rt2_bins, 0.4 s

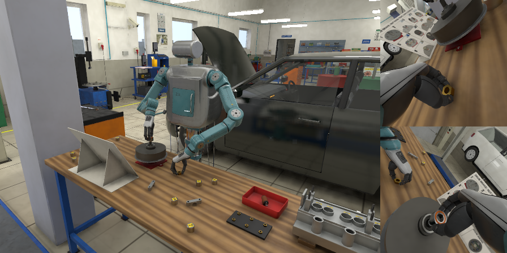R 447 -6 174, 0 0 -100, 91 42 0, 33, tips 16 21 124, 23 70 125, 7 69 125. L 456 243 15, 0 0 -100, -67 74 -1, 20, tips 15 -28 124, 24 -64 126, 6 -62 125. Base. Camera 1424 1064 715, -75 -58 -31, -61 79 1

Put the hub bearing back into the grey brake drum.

0 128 128 115 128 128 128 206 128 128 128 128 128 128 128 128 128 128 128 128 128 128 128 242 129 127 128 128 128 128 128 128 128 128 128 128
